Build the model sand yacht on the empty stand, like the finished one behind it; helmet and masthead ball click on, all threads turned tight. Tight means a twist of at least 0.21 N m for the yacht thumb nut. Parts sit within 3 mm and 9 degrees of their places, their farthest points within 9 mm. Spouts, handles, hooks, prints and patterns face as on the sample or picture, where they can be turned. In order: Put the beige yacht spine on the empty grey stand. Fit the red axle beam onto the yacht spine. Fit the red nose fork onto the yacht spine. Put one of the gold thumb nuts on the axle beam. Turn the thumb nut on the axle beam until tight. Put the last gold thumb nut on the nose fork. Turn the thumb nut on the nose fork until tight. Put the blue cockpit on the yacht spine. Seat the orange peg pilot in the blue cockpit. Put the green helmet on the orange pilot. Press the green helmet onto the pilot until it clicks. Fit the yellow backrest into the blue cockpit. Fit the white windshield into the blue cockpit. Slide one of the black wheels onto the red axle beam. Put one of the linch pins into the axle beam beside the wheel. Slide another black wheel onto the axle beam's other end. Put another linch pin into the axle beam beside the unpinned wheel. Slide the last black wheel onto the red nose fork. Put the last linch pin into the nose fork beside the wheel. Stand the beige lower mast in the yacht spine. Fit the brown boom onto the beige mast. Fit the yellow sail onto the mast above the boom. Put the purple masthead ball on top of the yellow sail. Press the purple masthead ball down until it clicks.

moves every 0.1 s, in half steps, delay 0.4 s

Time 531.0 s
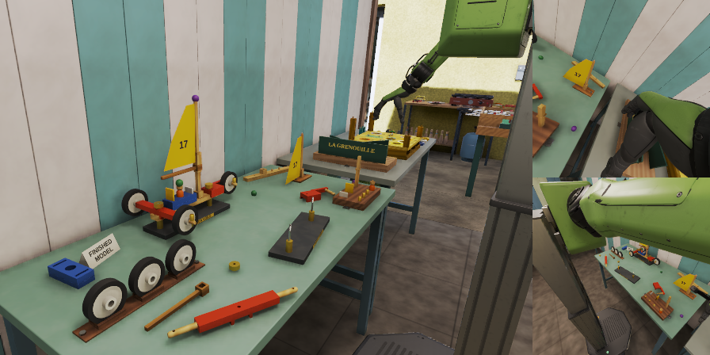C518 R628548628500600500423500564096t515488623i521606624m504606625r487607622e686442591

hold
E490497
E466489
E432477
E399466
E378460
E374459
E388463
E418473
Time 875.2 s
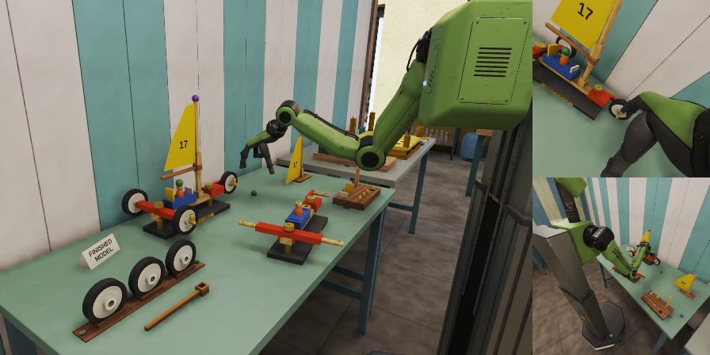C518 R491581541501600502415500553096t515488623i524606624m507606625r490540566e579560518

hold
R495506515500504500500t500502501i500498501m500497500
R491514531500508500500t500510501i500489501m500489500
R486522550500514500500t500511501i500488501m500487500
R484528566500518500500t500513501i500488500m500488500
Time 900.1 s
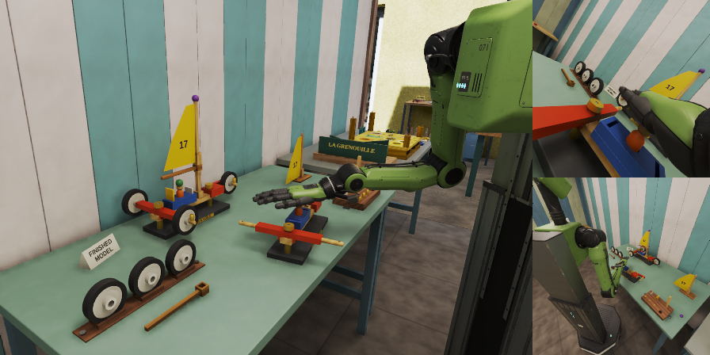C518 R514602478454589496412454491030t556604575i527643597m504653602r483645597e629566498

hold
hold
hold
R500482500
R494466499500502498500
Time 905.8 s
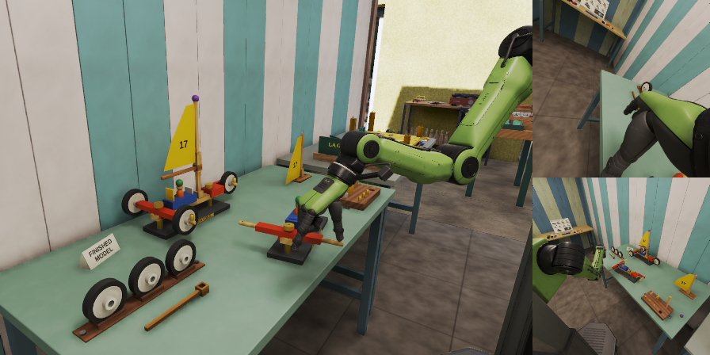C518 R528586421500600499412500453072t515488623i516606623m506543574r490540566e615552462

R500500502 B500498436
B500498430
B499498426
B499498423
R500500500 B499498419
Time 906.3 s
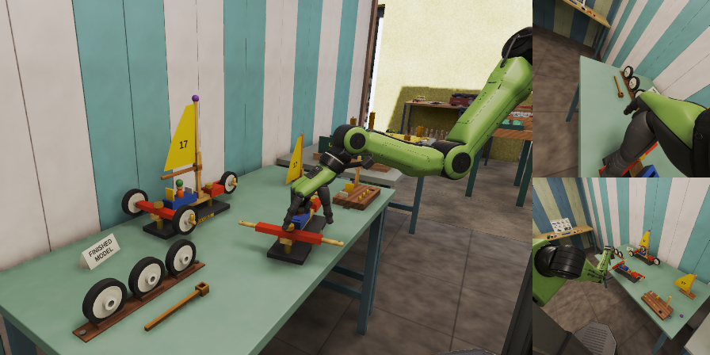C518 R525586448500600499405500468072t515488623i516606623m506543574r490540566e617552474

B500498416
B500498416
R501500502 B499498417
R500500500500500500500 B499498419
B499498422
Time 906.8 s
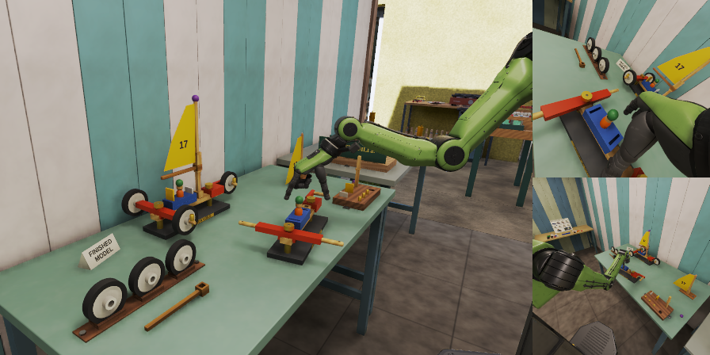C518 R530586494500600500400500495072t515488623i516606623m506543574r490540566e626552493

B499498425
B498498431
B498497436
B498497443
B499497450
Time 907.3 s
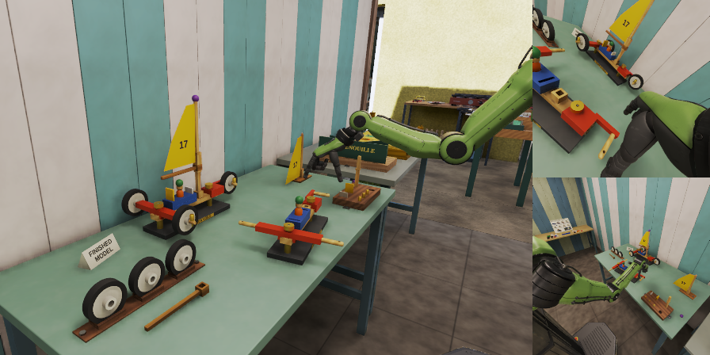C518 R550586540500600500403500526072t515488623i516606623m506543574r490540566e641552511

R498500499 B499497459
B499497468
B499497478
B499497486
R498500499
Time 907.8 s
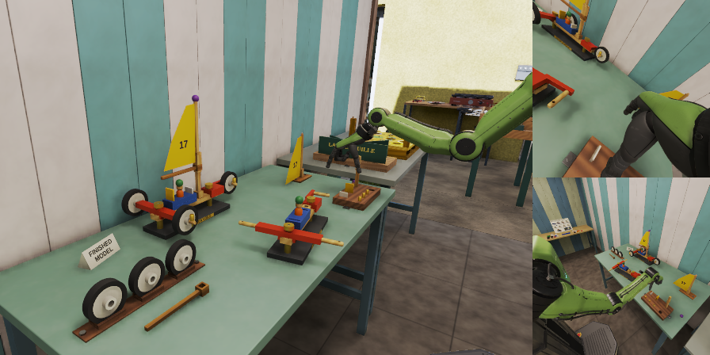C518 R573586569500600500412500547072t515488623i516606623m506543574r490540566e655552520

hold
hold
hold
hold
B500500500
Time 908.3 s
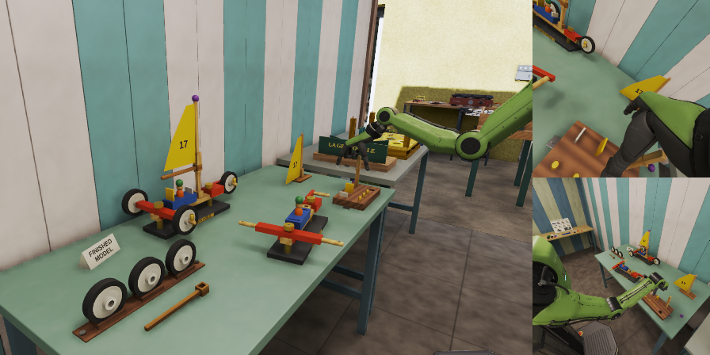C518 R582586577500600499415500553072t515488623i516606623m506543574r490540566e660552522

hold
hold
hold
hold
hold
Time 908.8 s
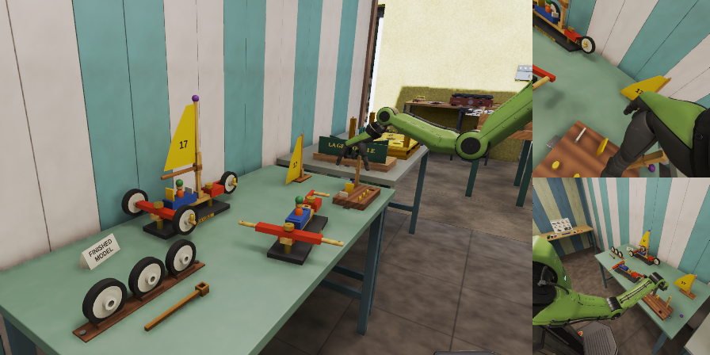C518 R582586577500600499415500553072t515488623i516606623m506543574r490540566e660552522

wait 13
R500502500t500501500i500498501
R499516502t500509501i500484502
R498532504t500511501i500482502
R498536504t500514501
R499532502t499513500i499489500
R500518500t499512500i499496500
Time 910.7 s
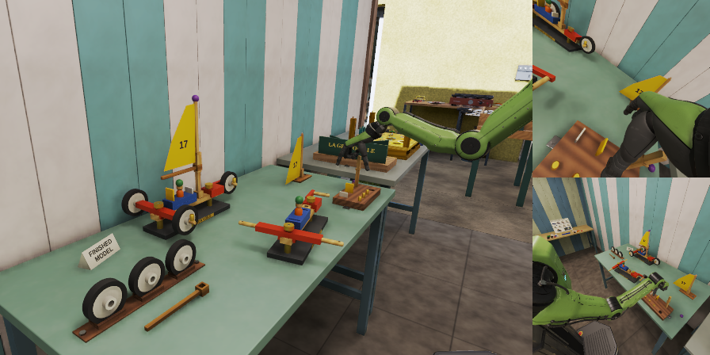C518 R582586577500600499415500553071t515489623i516606624m506543574r490540566e660552522

R500506500t500505500i500496500
Rt500504500i500497500
Rt500501500i500498500
Rt500507500i500494500m500500498r500500498
Rt500499500i500499500m499500500r500499500
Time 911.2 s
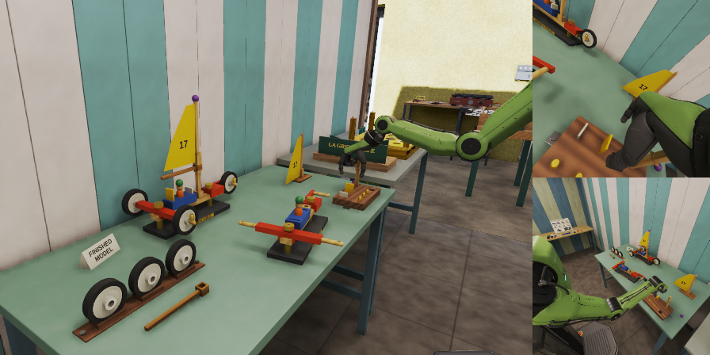C518 R582594577500600500415500553041t515508624i515583626m506543574r490540566e661553522

R500506500t501504500i501495500m500500499r500500499
R498520499500502500500t500499500i500502500m500500501r500500501
R498534499
R500544500t500499500
R500542500
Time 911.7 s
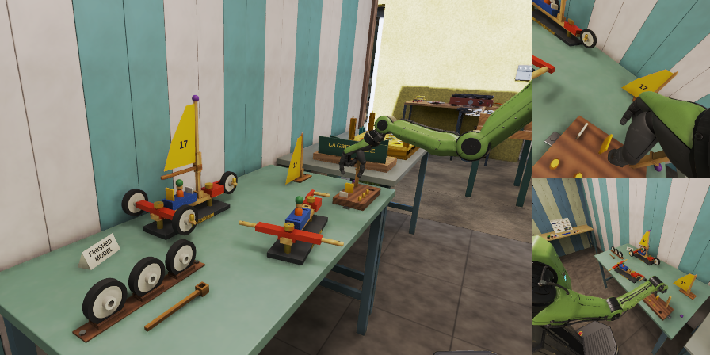C518 R582594577500600500415500553034t515513625i515579626m506543573r490540565e661553522

R500534500
R500522500
hold
hold
hold
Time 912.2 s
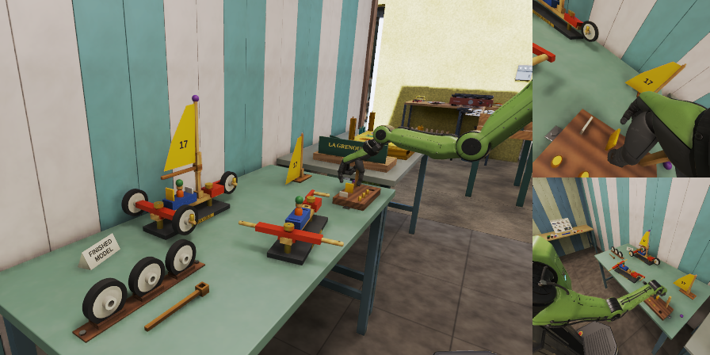C518 R582604577500600500416500554034t515513625i515580626m506543574r490540566e661553522

Rt500505500i500495500
hold
Rt500505500i500495500
Rt500504500i500495500
Rt500504500
Rt500500499
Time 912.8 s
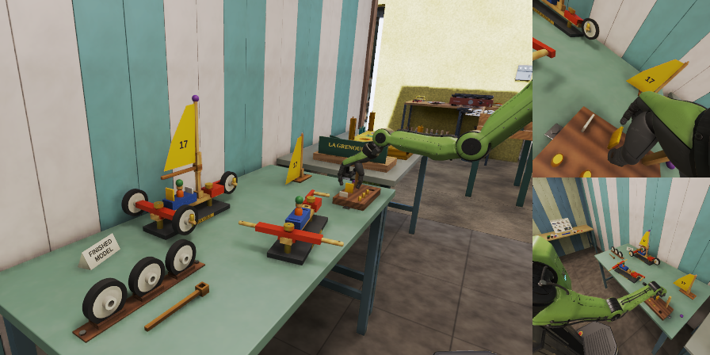C518 R582605577500600500416500554031t515515625i515578626m506543574r490540566e661553522

Rt500506499i500492499m500500499r500500499
Rt500502500i500499500m500500501r500500501
Rt500505500i500494499m500501500r500500499
Rt500511498i501488497m500500498r500500498
Rt501518495i502480494m500500497r500500497
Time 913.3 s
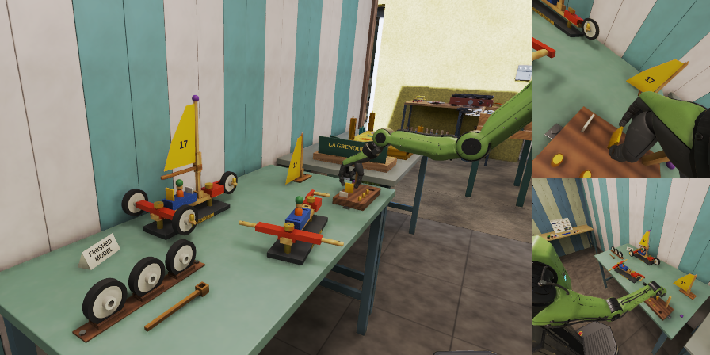C518 R582605577500600500416500554023t515520624i515572626m506543574r490540566e661553522

Rt502519495m500500497r500500497
Rt502519495i503482494m500500497r500500497
Rm500500497r500500497
Rm500500497r500500497
Ri503482495m500500497r500501497
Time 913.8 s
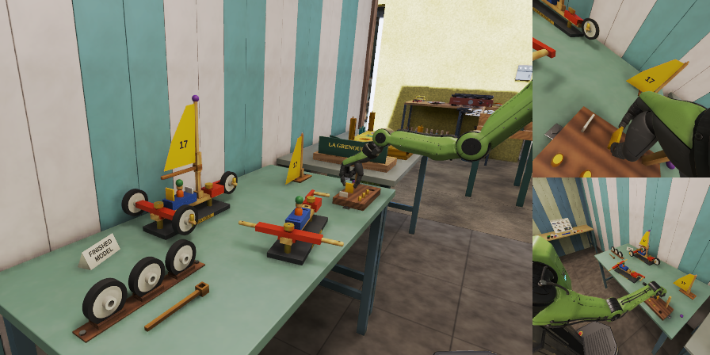C518 R582605577500600500416500554015t515525624i515567625m506543572r490540564e661553522

hold
R500494500m500500497r500501498
R500482500
R500474500m500500497r500501498
R500472500
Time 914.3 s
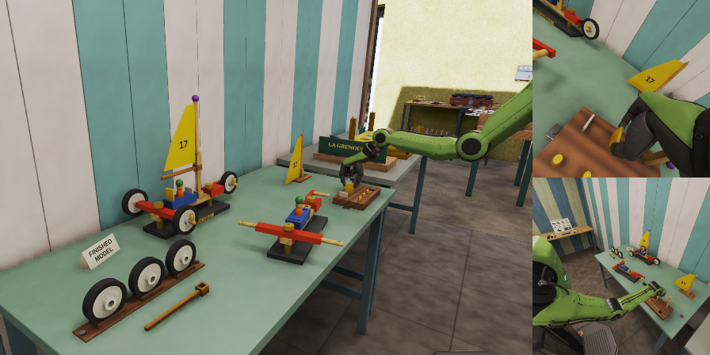C518 R582605577500600500416500554015t515525624i515566625m506544567r490541559e661553522

R499468502
R497462505m500501499r500501499
R498450508
R500432513498502499500
R507414520498506499500
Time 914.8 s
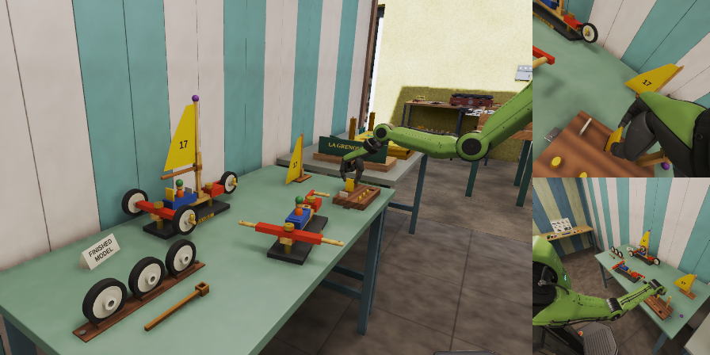C518 R582601577500600500416500554015t515525624i516566625m506544563r490542556e661553522

R520404527498508499500
R534404530498512499500
R546404532498516499500
R560412532498520499500
R569418532499524497500
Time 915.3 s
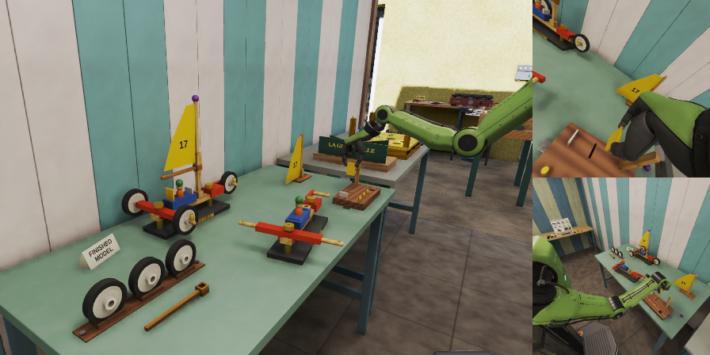C518 R582583581500600499417500556016t515525624i516566625m506545562r490543555e659550525

R576426532497526496500
R583432531497530496500
R590440528499534497500
R593446525499536497500
R591458521499534497500
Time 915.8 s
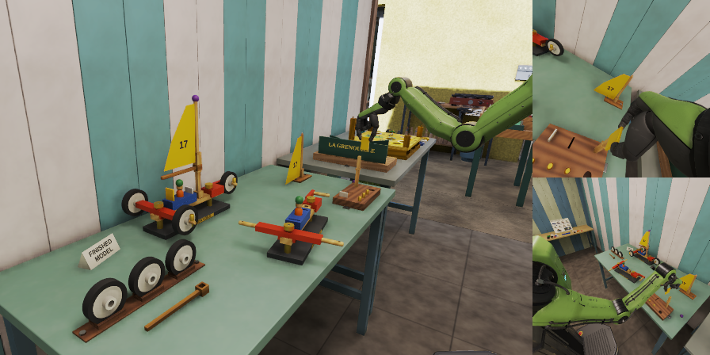C518 R597559589501600498428502570016t515525624i516566625m506545562r490543555e662548533

R582472517497532496500
R564488512497526496500
R544500508496518495500
R523508503496510495500
hold
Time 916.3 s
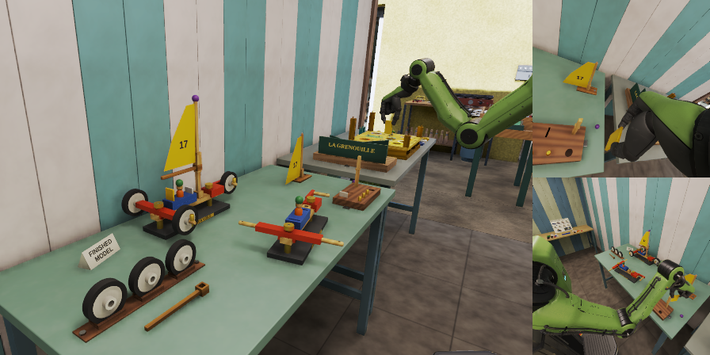C518 R620545595501600497452503588016t515525624i516566625m506545562r490543555e672547543

R502502501
hold
hold
B500500502
B501500507
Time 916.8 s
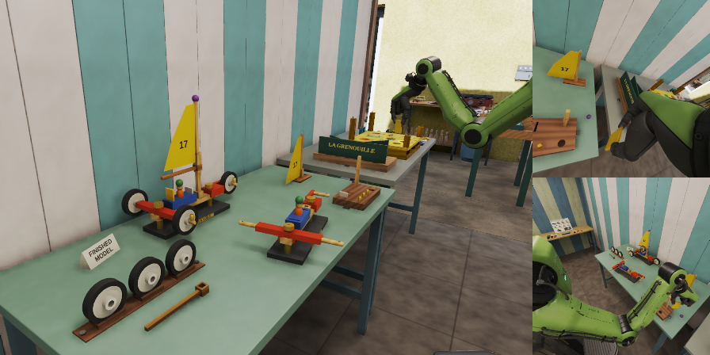C518 R628545597503600494463507593016t515525624i516566625m506545562r490543555e678547547

B502500515
B503500524
B503500533
R497500498 B504500540
B505500547
B506500553
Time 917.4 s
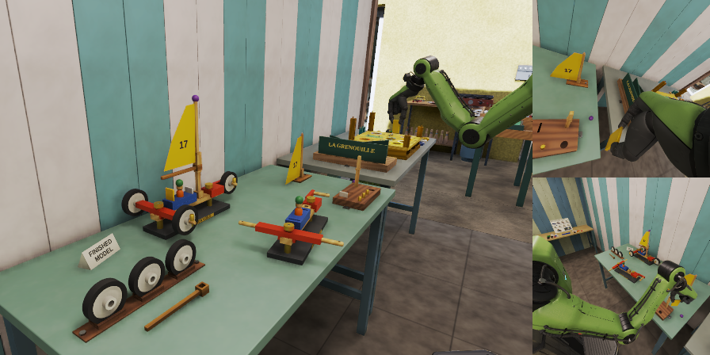C518 R624545595503600494461507592016t515525624i516566625m506545562r490543555e676547547

B507500560
B508500565
B508500571
B508501576
B509501579
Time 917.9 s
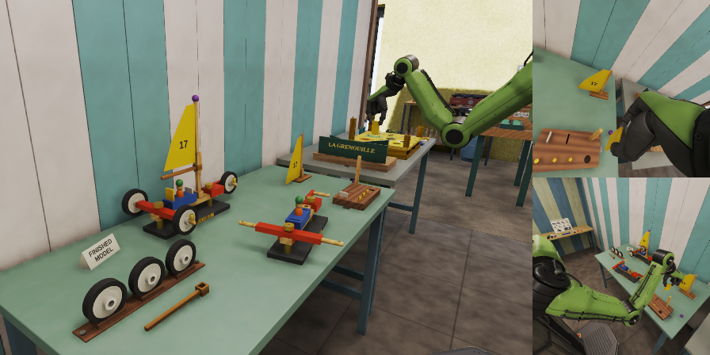C518 R599545584504600494446507584016t515525624i516566625m506545562r490543555e660547545

B510501581
R499500498 B510501584
B509501586
B509501586
R501498497 B510501586
